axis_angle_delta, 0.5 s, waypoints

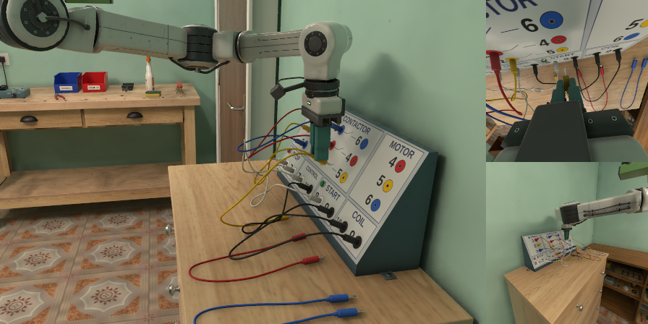R 875 -83 178, 4 0 -100, 0 -100 0, 11. Base. Camera 544 -863 451, 20 92 -33, 98 -21 1

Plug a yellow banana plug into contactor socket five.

position: 2.1 0.0 -2.7; rotation: -0.02 0.99 -0.17 0.6; gripper: 0.0
base: 0.0 0.0 0.0
